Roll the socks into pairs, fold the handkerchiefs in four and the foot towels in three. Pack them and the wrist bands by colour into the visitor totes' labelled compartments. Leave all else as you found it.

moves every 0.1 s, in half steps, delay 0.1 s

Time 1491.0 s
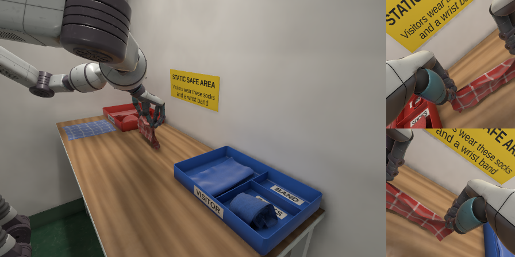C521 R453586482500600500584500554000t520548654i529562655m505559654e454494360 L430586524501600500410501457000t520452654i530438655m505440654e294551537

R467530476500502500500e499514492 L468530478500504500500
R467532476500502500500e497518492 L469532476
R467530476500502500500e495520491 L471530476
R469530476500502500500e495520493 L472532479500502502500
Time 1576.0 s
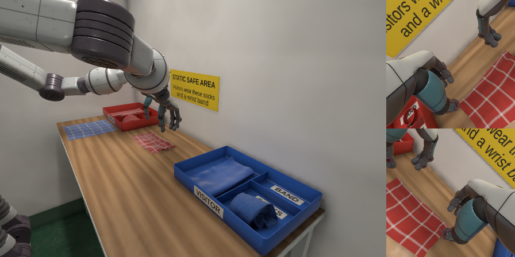C521 R469593492493599489555513583044t521526653i530590654m506590654e453496366 L444593535487599496405486472044t521474653i530410654m506410654e313552530

R485496488504472498500 L500496500501530494500
R485498488504470500500 L500500500498530496500
R487496488504470498500 L502496500498530496500
R487494488506470499500 L502494500500530496500
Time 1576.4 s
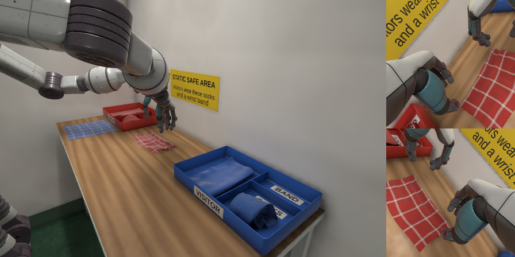C521 R466592489496600491536510593044t521526653i530590654m506590654e454495362 L444592535490599499401490494044t521474653i530410654m506410654e311550532

R485498488504470498500 L500498498500530496500
R485500490504470500500 L500498496498528496500
R480500496504470500500 L503500494498528496500
R478504497504470500500 L503502492497530496500
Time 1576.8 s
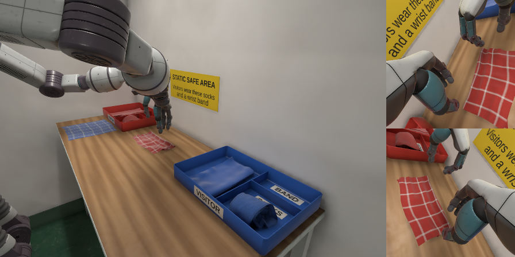C521 R463591487500600494515506599044t521526653i530590654m506590654e454495359 L445591534493600501401493515044t521474653i530410654m506410654e312549534

R476504499504470500500e500500500 L504504486496530498500
R476506501502470500500 L504504484496530498500
R475504503502472498500 L506506483496530498500
R474508501504472500500 L506508483496530500500
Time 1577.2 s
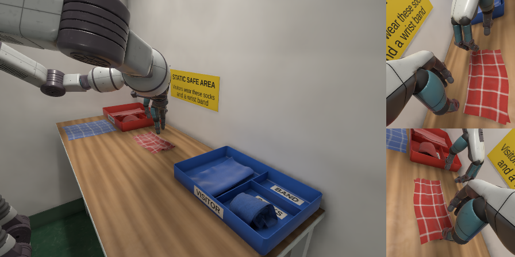C521 R458592488502600496492504600044t521526653i530590654m506590654e454496359 L445592531496600501407496536044t521474653i530410654m506410654e314548533

R476506501504470500500 L506506483496530500500
R476506501504470500500 L506504485498530498500
R475506503502470500500 L504504484498530498500
R473506503502470500500 L504506482496530500500
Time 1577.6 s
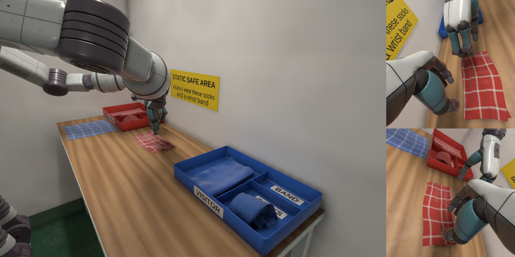C521 R453594488503600499471502596044t521526653i530590654m506590654e453500359 L447593528497600500417497556044t521474653i530410654m506410654e319546532

R473506505502470498500e497516510 L506506483496530500500
R473510507504472498500e498516514 L509510479496528500500
R470518516502476500500e495520528 L516516472498526500500
R466526528500480500500e493526539 L520524464498522500500
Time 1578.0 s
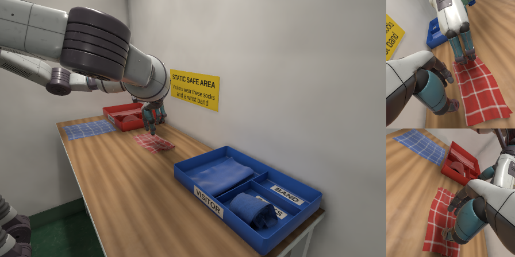C521 R447595489504600502452500588044t521526653i530590654m506590654e452504363 L448595523498600498431500572044t521474653i530410654m506410654e325545529

R465526540500484500500e492524549 L527526459500516500500
R467532540500488500500e490524549 L527532459500512500500
R474524535500492500500 L524524465500508500500
R483514526500494500500 L519516476500506500500
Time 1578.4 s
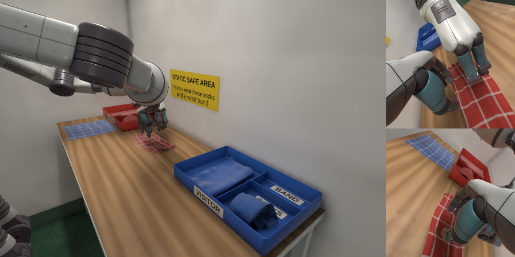C521 R440601497503600502442500582044t521526653i530590654m506590654e450509372 L453601515497600498440500580044t521474653i530410654m506410654e333545523

R488510513 L508512485
hold
hold
hold
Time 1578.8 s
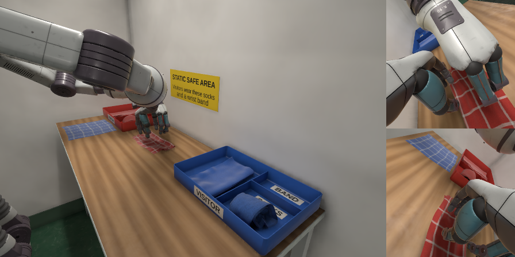C521 R438603500503600502441500581044t521526653i530590654m506590654e450510374 L455603512497600498441500581044t521474653i530410654m506410654e335545522

R498508500 L500508500
R500516500 L500516498
R500524498 L498524498
R500528498 L498530498
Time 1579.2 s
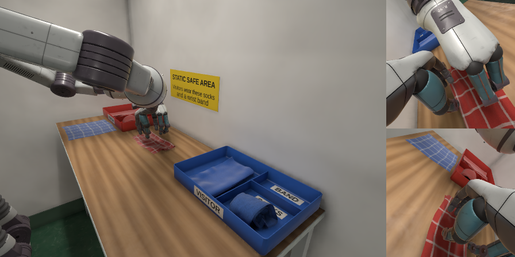C521 R438605500503600502441500581044t521526653i530590654m506590654e449512375 L455605512497600498441500581044t521474653i530410654m506410654e335546521

R500532500 L498532498500500498500
R500532500 L498532498
R500524500e498510504 L498524500
R500514500502502500500e500502502 L498516500
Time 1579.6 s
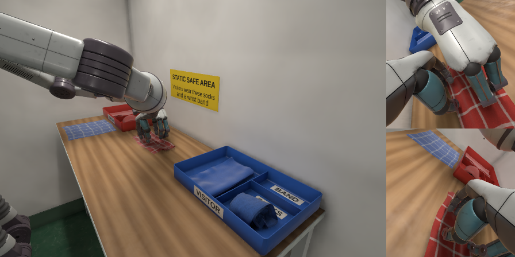C521 R438612499503600502441500581044t521526653i530590654m506590654e448516376 L455611512498600498441501581044t521474653i530410654m506410654e335548519

R500506500 L500508500
R500502498500500500500
hold
hold
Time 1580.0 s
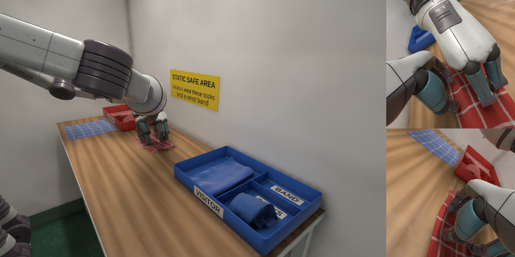C521 R438613499503600503441499581044t521526653i530590654m506590654e448516376 L455613512498600498441501581044t521474653i530410654m506410654e335549519

hold
hold
R500502500 L498502500
R500504500 L498504500
R500506500 L500506500
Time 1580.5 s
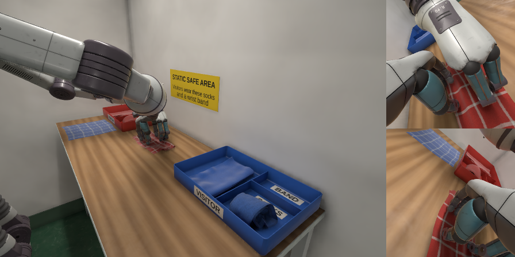C521 R438613499503600503441500581044t521526653i530590654m506590654e448516376 L455613512498600498441501581044t521474653i530410654m506410654e334549519

R500506502 L502506500
R500506502 L500508498
R500506500 L500508498
R500508498 L500508500
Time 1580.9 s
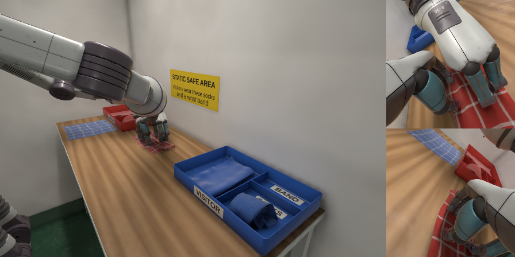C521 R438614500503600503441500581044t521526653i530590654m506590654e447517376 L455615512498600498441500581044t521474653i530410654m506410654e335549518

R500508498 L500506500
hold
L500508500m499499500
hold
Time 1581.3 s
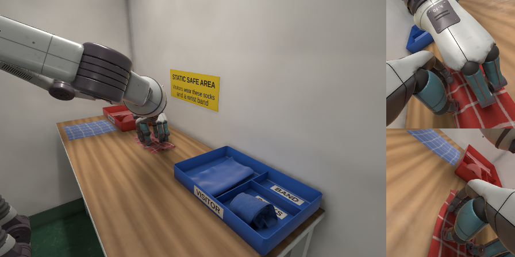C521 R438614500502600503441499581044t521526653i530590654m506590654e447517376 L455615512498600498441500581044t521475653i530410654m506410654e335549518

hold
Rt500500501i500500501 L500508502498500500500m500499501
R502508500 Lt501500500
hold
Lm500498501
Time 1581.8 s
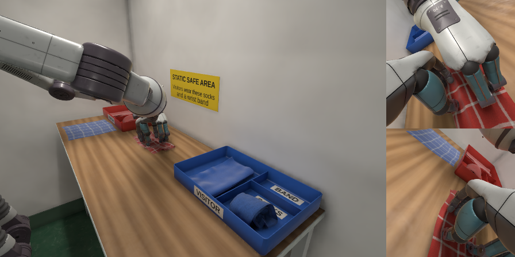C521 R438614500502600503441499581044t521526654i530589655m506590654e447517376 L455615512498600498441501581044t521475653i530410654m506410654e335549518

R502510498
Rt500505500i500495500m500497500 Lt501496500i500503500m500503500
R502508498t500508499i500492499m500493500 L500506500t501493500i500506500m500507500
R502506498t500511499i500489499m500490500 Lt501490500i500509500m500510500
Rt500513500i500488500m500490500 Lt500489500i500510500m500511500
Rt501501500i500501500m500501500 Lt500489500i500510500m500505500
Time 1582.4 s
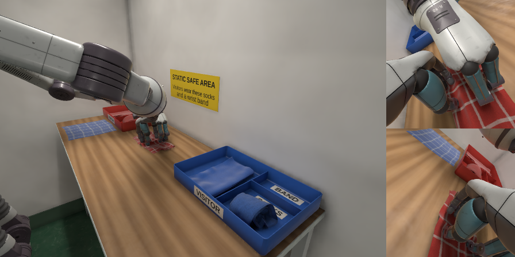C521 R438614500503600503441499581027t521533653i530581654m506582654e447517376 L454615511498600498441501581030t522468653i530417654m506419654e335549518

Rt501511497i500493498m500496499 Lt500497500i500505500m500504500
Rt503523492i500485495m501491497 Lt500496500i500504500m500503500
Rt503530489i500479493m501487496 Lt500495499i500503499m500502500
R500504500t502521492i500486495 Lt501484495i500510497m500505498
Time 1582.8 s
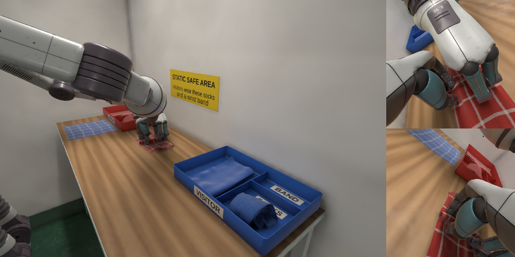C521 R438615499503600503441499581001t523550649i530569652m506574652e447517376 L455615512498600498441501581016t522461653i530425655m506425654e335549518

R500504500m500495499 Lt502475491i499516494m501508497
R500506500t502515494i499489496 L500504500t502484494i499510496m500506498
Rt502513495i499490497 L500504500t501491497i500506498m500502499
Rt501510497i499491498m500497500 L500506500t501494498i500505499m500501500
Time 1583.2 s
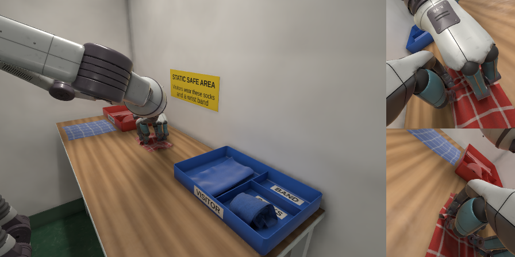C521 R439615500503600503441499581000t522551649i530570652m506570652e447517376 L455615512498600498441501581001t522451650i529431653m506429653e335549518

R500508500t501507499i499493499m500498500 L500508500t501496499i500504499
Rt500504499i500496499m500500501 L500510500t500498500i500503500m500500501
Rt500502500i500497499 Lt500500501i500501500
R500510498t500500501i500499500 Lt500501501i500500501m500499501
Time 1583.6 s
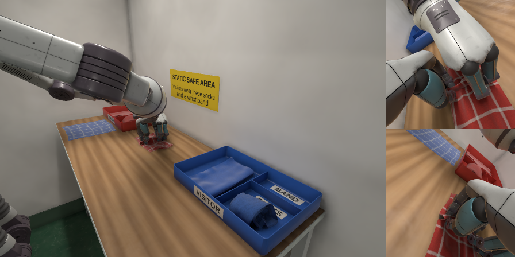C521 R438615500503600503441499581000t522549651i530568653m506570653e447517376 L455615511499600497441501581002t522452651i530431653m506429653e335549518

R500510498t500498501i500500501 Lt500502501
Rt500497501i500501501m500501501 Li500501500
Lt500503501i500499500
R502510498t500497501i500502501 L500508502m500499501
R502508498 Lt500504501
Rt500497501
hold
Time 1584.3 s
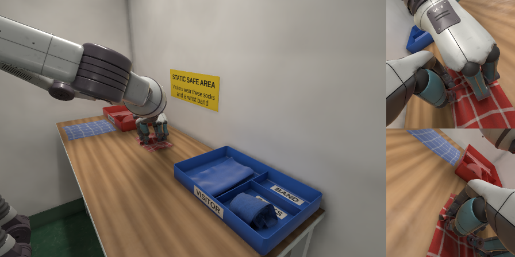C521 R438615500503600503441499581002t521547652i530568654m506571654e447517376 L455615511498600497441501581003t522453652i530429654m506429653e335549518

R500506498 L498506504
Rt500497501
Ri500502501 L500506502
hold
